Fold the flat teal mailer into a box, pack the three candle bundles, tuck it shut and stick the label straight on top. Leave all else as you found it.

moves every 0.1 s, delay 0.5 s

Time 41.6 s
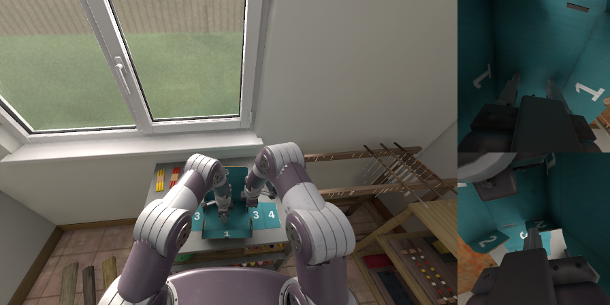C544 R527696356499599515497485599000e534577318 L496712349500600500502500400056e484592322

L466479472
L463487471
L466496478
L472504489
L484510497
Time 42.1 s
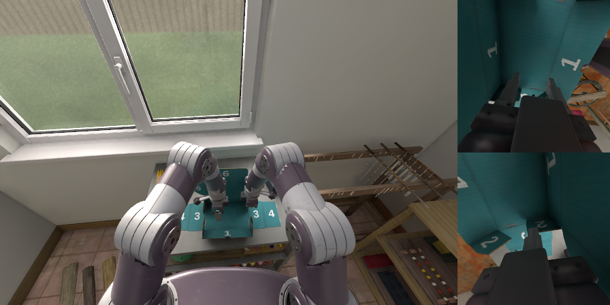C544 R527696356499599514497486599000e534577317 L489694344500600501502501400056e479576316

L494511503
L499507511
L500506518
L499509525501500500500
L498512526
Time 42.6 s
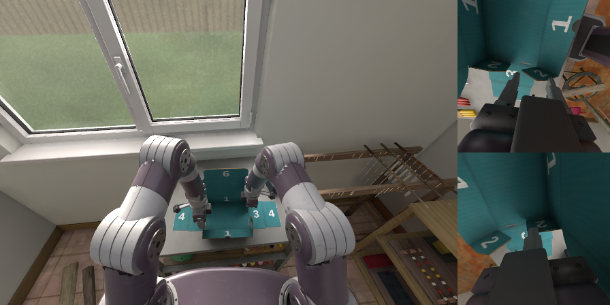C544 R527696356499599514497486599000e534577317 L472691334500600501502501400056e468567312

L498516523
R500500499 L498517518
R500490499 L499514508
R500481498
R500484498
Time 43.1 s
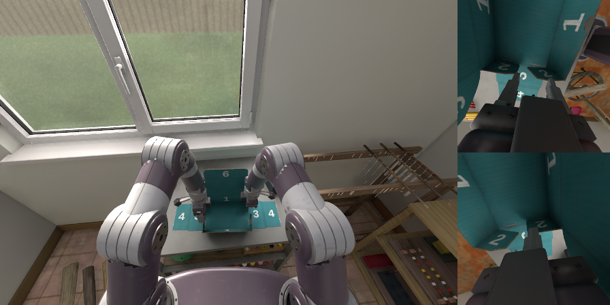C544 R527697356499599515497485599000e534578318 L471692343501600499502499400056e466571316

hold
hold
hold
hold
hold
